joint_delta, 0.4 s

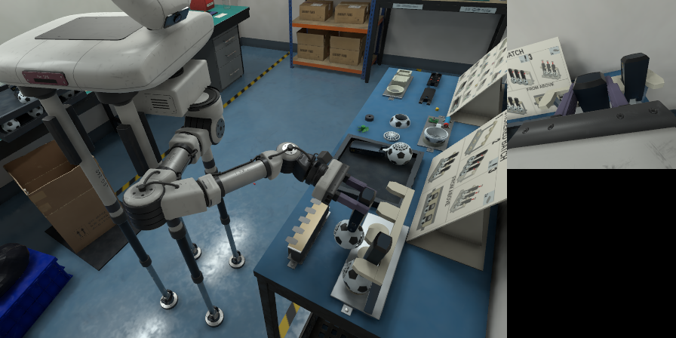R joints 91 95 -91 140 17 -64 88, 739 -163 1048, 94 -24 -26, -25 -97 0, 49. Torso joints 618. Base. Camera 689 -716 1631, -29 69 -66, 95 31 -10

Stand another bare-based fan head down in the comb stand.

R451488477418473533499486 B500500500
